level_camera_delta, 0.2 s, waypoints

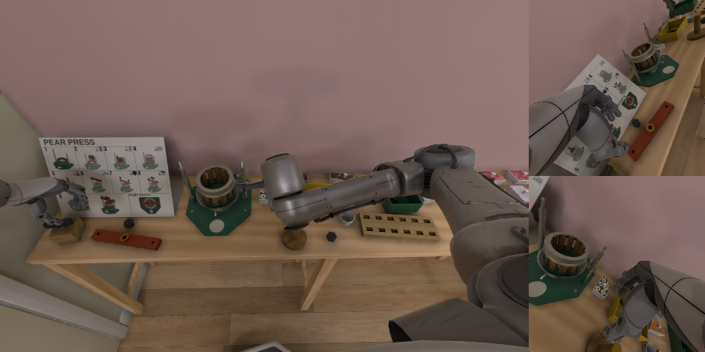R 19 541 413, 1 100 1, -2 -1 100, 62, tips 11 6 134, 25 85 136, 6 83 135, -11 85 131. L -529 541 349, 0 100 0, -48 0 -87, 48, tips 13 -18 134, 24 -83 136, 6 -83 135, -11 -84 131. Base. Head -15 48. Camera 1599, 0 75 67, 100 0 0

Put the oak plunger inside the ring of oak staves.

R540530480499500498489t502510500i500497500m500499500r500497500 L500500500500501500501t500500500m500500500r500499500 B500500500 E501500
